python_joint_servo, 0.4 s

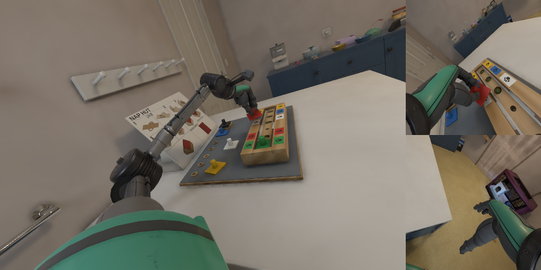R joints 144 27 -63 101 -92 114 -109, 475 -43 259, 0 0 -100, 100 0 0, 96, tips 15 -12 123, 21 106 124, 4 106 125, -13 107 122, -28 104 102. L joints 101 97 -56 89 69 -63 28, 552 656 106, 24 14 -96, -80 -54 -28, 9, tips 15 -33 125, 24 -55 126, 6 -58 125, -10 -41 57, -21 -41 52. Torso joints 62. Base. Head 72 11. Camera 217 89 291, 20 93 -30, 87 -31 -38
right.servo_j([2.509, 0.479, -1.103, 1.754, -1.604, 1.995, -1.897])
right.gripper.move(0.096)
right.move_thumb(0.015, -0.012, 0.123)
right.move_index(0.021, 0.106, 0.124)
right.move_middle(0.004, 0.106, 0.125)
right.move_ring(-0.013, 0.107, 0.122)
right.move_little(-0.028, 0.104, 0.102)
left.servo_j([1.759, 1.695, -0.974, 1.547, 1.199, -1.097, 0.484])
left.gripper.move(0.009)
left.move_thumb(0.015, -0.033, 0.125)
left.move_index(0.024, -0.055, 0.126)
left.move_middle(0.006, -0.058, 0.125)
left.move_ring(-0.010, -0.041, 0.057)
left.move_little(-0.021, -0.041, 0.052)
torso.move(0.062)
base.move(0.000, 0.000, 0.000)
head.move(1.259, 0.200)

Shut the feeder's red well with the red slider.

right.servo_j([2.507, 0.480, -1.104, 1.757, -1.605, 1.994, -1.896])
left.servo_j([1.879, 1.815, -1.125, 1.679, 1.473, -0.947, 0.203])
left.gripper.move(0.000)
left.move_thumb(0.017, -0.048, 0.120)
left.move_index(0.022, -0.047, 0.123)
left.move_middle(0.005, -0.052, 0.122)
left.move_ring(-0.010, -0.044, 0.055)
